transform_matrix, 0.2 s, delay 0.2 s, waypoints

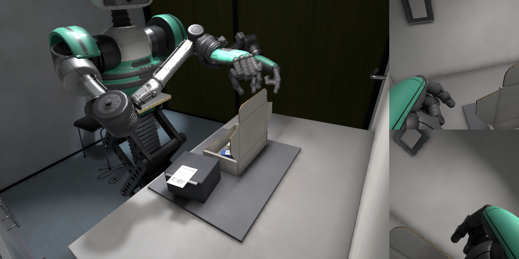R 513 33 1112, 42 -9 -90, 91 0 42, 25, tips 15 19 124, 15 75 126, 6 43 74, -10 40 66, -22 39 59. L 484 213 1043, 12 -53 -84, -99 -8 -9, 42, tips 15 -8 124, 15 -85 126, 6 -43 74, -10 -40 66, -21 -39 60. Base. Camera 794 -521 1321, -60 65 -47, 77 63 -11
right matrix: 0.039 0.907 0.420 0.513 0.996 -0.001 -0.090 0.033 -0.081 0.422 -0.903 1.112; gripper: 0.025; thumb: 0.015 0.019 0.124; index: 0.015 0.075 0.126; middle: 0.006 0.043 0.074; ring: -0.010 0.040 0.066; little: -0.022 0.039 0.059
left matrix: 0.023 -0.993 0.120 0.484 -0.843 -0.084 -0.532 0.213 0.538 -0.089 -0.838 1.043; gripper: 0.042; thumb: 0.015 -0.008 0.124; index: 0.015 -0.085 0.126; middle: 0.006 -0.043 0.074; ring: -0.010 -0.040 0.066; little: -0.021 -0.039 0.060
base: 0.000 0.000 0.000

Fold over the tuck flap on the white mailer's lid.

right matrix: -0.017 0.906 0.423 0.517 0.999 -0.001 0.042 0.030 0.038 0.423 -0.905 1.103; gripper: 0.016; thumb: 0.015 0.024 0.124; index: 0.015 0.067 0.126; little: -0.021 0.039 0.057
left matrix: 0.035 -0.991 0.128 0.484 -0.844 -0.098 -0.527 0.212 0.535 -0.090 -0.840 1.043; thumb: 0.015 -0.007 0.124; index: 0.015 -0.085 0.125; middle: 0.006 -0.043 0.073; little: -0.021 -0.039 0.059
